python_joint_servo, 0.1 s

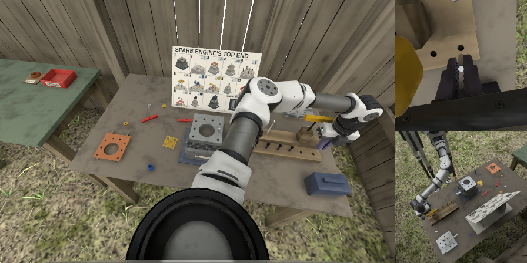R joints 20 90 103 70 85 78 100, 606 -507 88, 0 0 -100, -17 -99 0, 8. Torso joints 662. Base. Head 0 54. Camera 243 0 694, 59 0 -81, 0 -100 0
arm.servo_j([0.346, 1.573, 1.800, 1.220, 1.484, 1.356, 1.752])
arm.gripper.move(0.008)
torso.move(0.662)
base.move(0.000, 0.000, 0.000)
head.move(0.000, 0.944)

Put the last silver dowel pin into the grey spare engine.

arm.servo_j([0.328, 1.661, 1.741, 1.249, 1.424, 1.440, 1.748])
arm.gripper.move(0.006)
